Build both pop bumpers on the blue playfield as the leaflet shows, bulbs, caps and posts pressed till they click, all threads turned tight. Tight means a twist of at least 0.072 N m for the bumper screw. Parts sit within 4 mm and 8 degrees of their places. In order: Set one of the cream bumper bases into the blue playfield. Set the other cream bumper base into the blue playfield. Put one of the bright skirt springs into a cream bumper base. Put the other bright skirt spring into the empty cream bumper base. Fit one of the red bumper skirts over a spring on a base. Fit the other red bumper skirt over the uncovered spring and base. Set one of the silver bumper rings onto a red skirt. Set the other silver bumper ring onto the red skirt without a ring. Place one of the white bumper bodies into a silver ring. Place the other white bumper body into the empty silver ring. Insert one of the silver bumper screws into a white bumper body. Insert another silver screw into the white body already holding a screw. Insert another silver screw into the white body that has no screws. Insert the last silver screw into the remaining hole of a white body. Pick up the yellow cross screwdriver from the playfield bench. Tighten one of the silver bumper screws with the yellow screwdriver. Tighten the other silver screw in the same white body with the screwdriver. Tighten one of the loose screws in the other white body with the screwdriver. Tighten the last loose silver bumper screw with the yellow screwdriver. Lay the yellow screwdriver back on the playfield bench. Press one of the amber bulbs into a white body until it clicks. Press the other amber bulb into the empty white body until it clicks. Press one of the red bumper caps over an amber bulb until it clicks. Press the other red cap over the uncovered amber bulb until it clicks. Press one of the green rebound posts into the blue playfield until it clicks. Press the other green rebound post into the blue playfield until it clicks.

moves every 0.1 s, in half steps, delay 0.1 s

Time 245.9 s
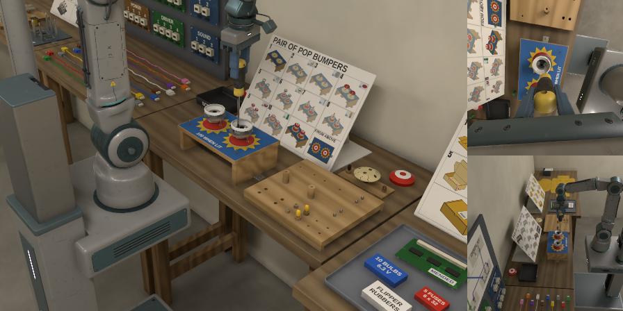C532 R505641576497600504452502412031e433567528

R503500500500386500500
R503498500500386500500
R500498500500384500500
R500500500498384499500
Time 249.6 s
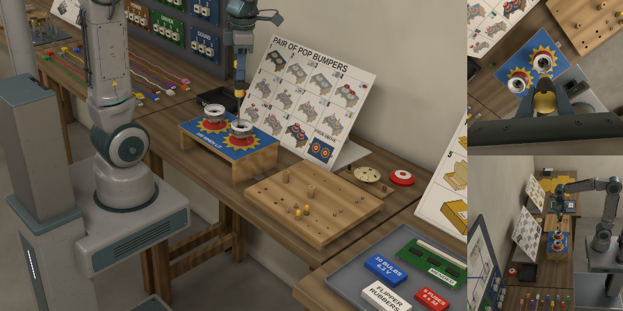C532 R506641577497600501511502401031e434567528

R497500500500616500500
R499500502500616500500
R499500502499616502500
R500500500502616501500
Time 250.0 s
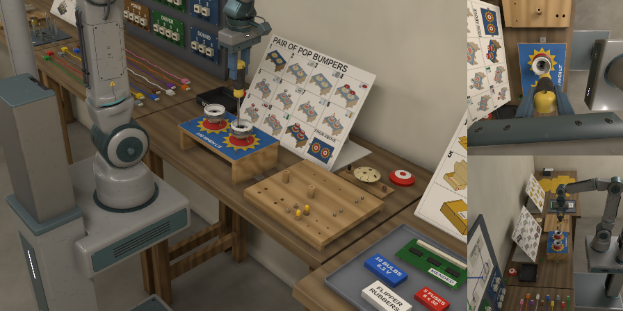C532 R505641577500600504431503428031e432567528

R500500500500616500500
R499498502500608500500
R500494500500566500500
R500488500500516500500
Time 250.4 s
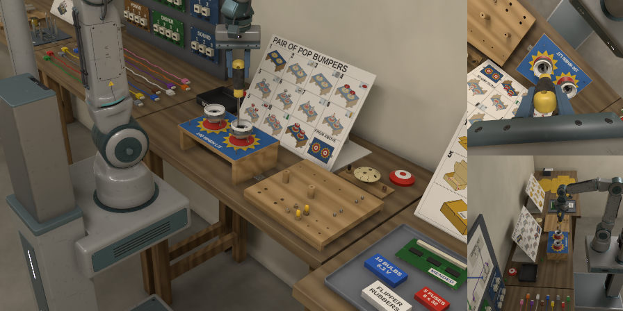C532 R505641577503600504401503510031e430567527

R500490500500456500500
R500498500500408500500
R501500498500388500500
R501500498500386500500
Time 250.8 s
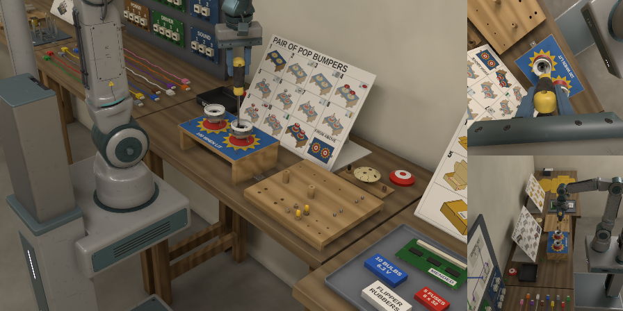C532 R505640577501600505405503469031e430567527

R501500498500386500500
R501500498500384500500
R501498498498384499500
R501498498498386499500
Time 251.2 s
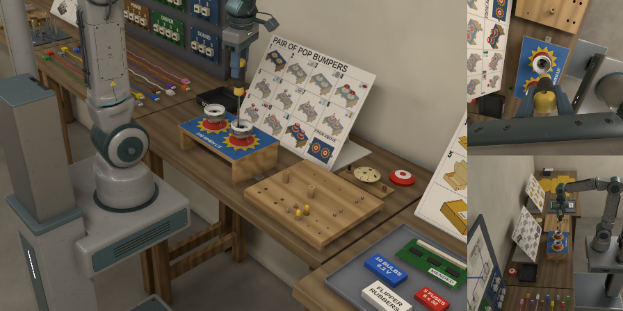C532 R506640576498600504462503408031e432567528

R500500500499386502500
R502500501499384502500
R502500501500384500500
R500498500501384498500
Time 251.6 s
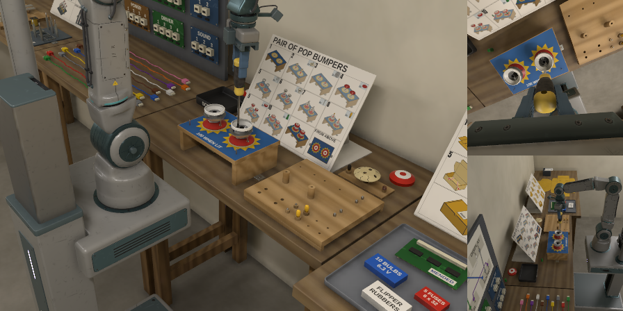C532 R506640577496600500546502411031e435567529

R501498498500384500500
R500500500498384499500
R502500501498384499500
R500500500500386500500
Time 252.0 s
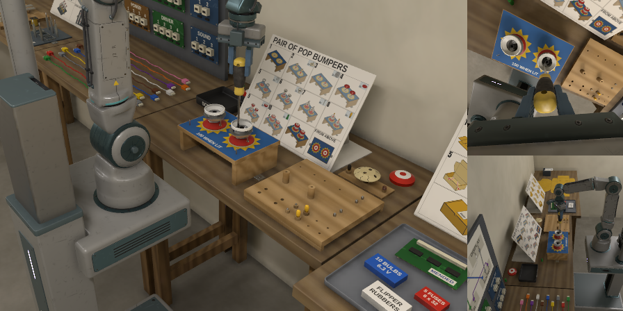C532 R506640577499600496598500478031e435567529

R500498500500386500500
R500500500500384500500
R499500502500384500500
R499500502500386500500
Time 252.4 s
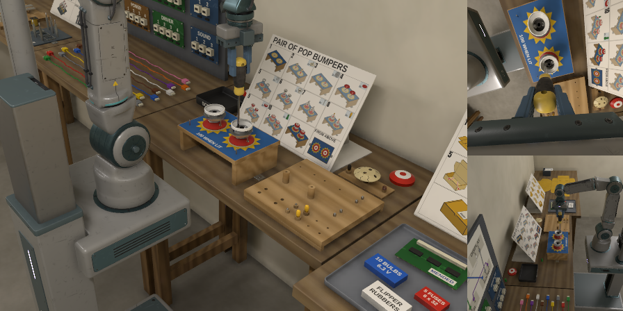C532 R506640577502600496580501560031e434567527

R499500502500384500500
R500500500500392500500
R500504500500432500500
R500510500
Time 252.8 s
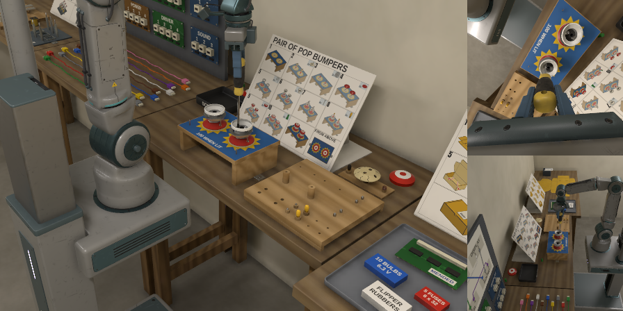C532 R506640577505600498519501598031e433567525

hold
R500502500500500500500
hold
hold
R500500500499548502500
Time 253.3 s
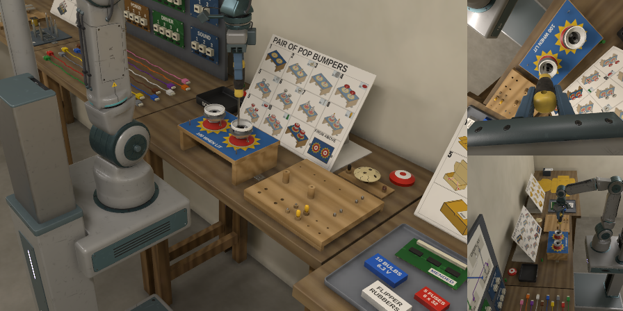C532 R506641577505600499508501600031e433567525

R501500498499596502500
R500500497499614502500
R500500497500614500500
R500500497499616502500
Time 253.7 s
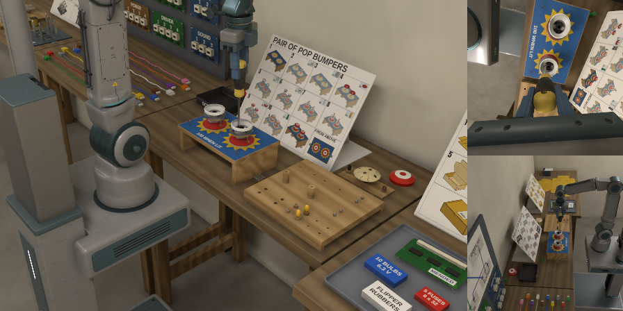C532 R506641577504600497551500586031e434567527

R501500498499616502500
R498500499499616502500
R498500499500616500500
R498500499500616500500
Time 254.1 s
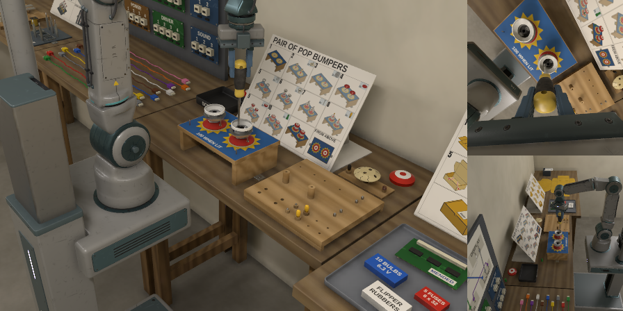C532 R506642577500600496600500505031e435567528

R498500499499614502500
R498500499499614502500
R498500499500616500500
R498500499500616500500
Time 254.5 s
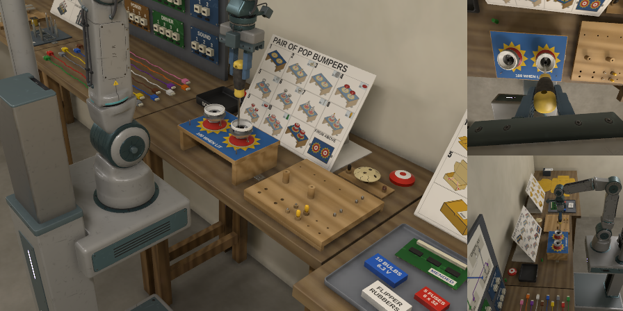C532 R506642577497600499569501427031e435567529

R498500499500614503500
R498500499499614502500
R497500500500616500500
R497500500500616500500
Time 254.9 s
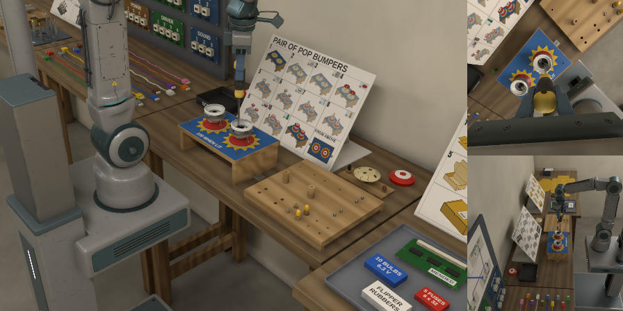C532 R506642577497600502489502401031e434567528

R500500500499616502500
R500500500500616503500
R500500500500616500500
R499500502500616500500
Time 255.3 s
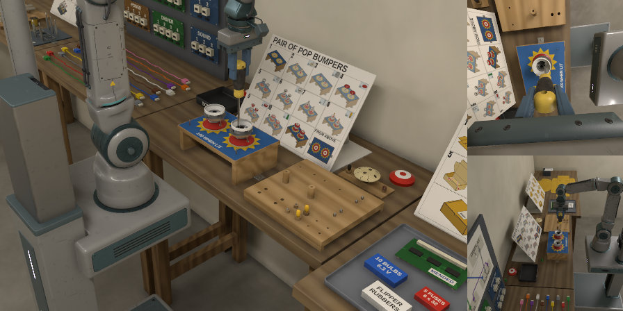C532 R505642577500600505417503445031e431567528

R500498500499608502500
R500494500499566502500
R498488499500516500500
R498490499500456500500
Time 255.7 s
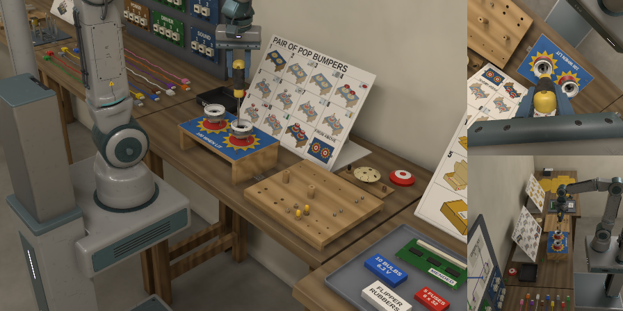C532 R505641577503600504401502513031e430567528

R500496500500408500500
R501500498500388500500
R501500498500386500500
R500500500500386500500
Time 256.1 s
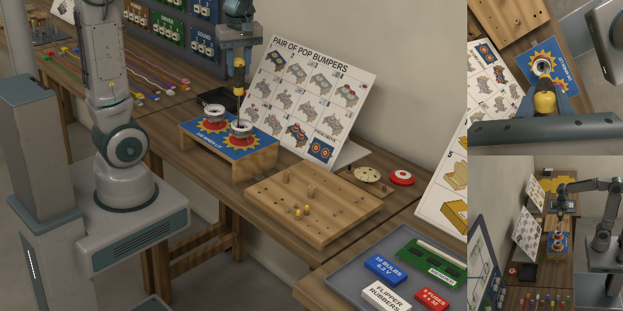C532 R505640577501600505409503459031e431567527

R500500500500384500500
R501498498500384500500
R501498498500384500500
R501500498500386500500
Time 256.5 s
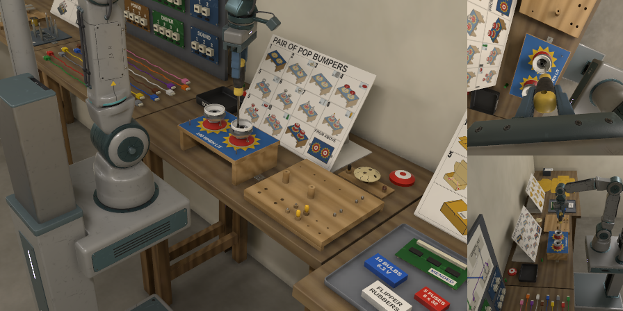C532 R505640576497600503472502404031e433567528

R503500500500386500500
R502500501498384499500
R502500501498384499500
R500498500500384500500
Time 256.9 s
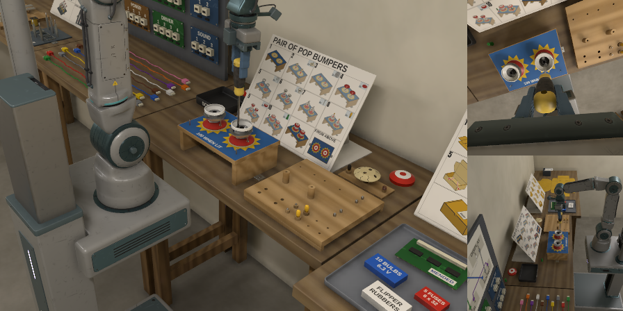C532 R506640577497600499555501417031e435567529

R500498500500384500500
R500500500500386500500
R500500500500386500500
R502500501500384500500
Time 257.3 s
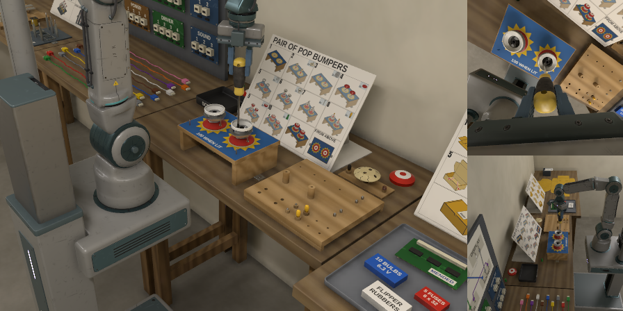C532 R506640577499600496599501488031e435567528

R502500501500384500500
R499500502500384500500
R499498502500384500500
R498498499500384500500
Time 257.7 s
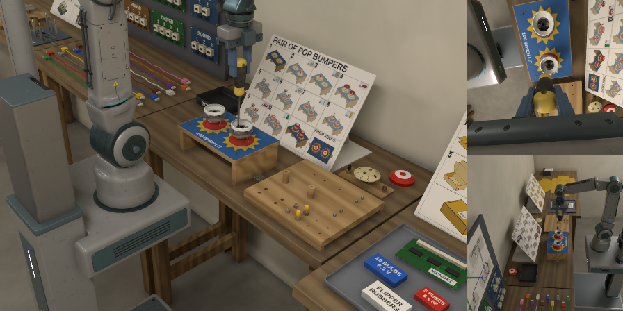C532 R506640577502600496573501568031e434567527

R500502500500392500500
R500506500500434500500
R500508500500476500500
R500506500
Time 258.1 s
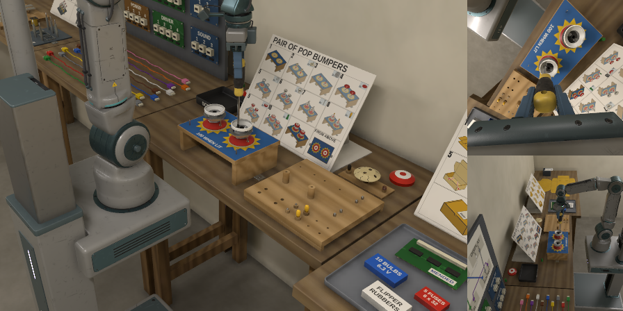C532 R506641577505600498510501599031e433567525

hold
hold
R500502500500548500500
R500504500500596500500
